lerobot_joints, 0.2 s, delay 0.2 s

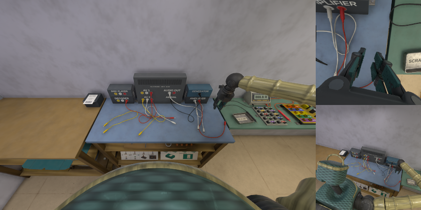R joints 118 70 52 111 -89 -73 54, 670 -449 116, 8 -2 -100, -26 -97 0, 26. Torso joints 583. Base. Head 0 46. Camera 131 -1 683, 70 0 -72, 0 -100 0
{"j1.pos": 118.5, "j2.pos": 70.0, "j3.pos": 51.7, "j4.pos": 111.5, "j5.pos": -88.9, "j6.pos": -73.3, "j7.pos": 53.7, "grip.pos": 23, "t1.pos": 583.3, "forward.pos": 0.0, "left.pos": 0.0, "turn_left.pos": 0.0, "pan.pos": -0.2, "tilt.pos": 45.9}

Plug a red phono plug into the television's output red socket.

{"j1.pos": 119.8, "j2.pos": 80.4, "j3.pos": 47.6, "j4.pos": 115.4, "j5.pos": -95.8, "j6.pos": -73.5, "j7.pos": 59.0, "grip.pos": 23, "t1.pos": 583.5, "forward.pos": 0.0, "left.pos": 0.0, "turn_left.pos": 0.0, "pan.pos": -0.2, "tilt.pos": 45.9}
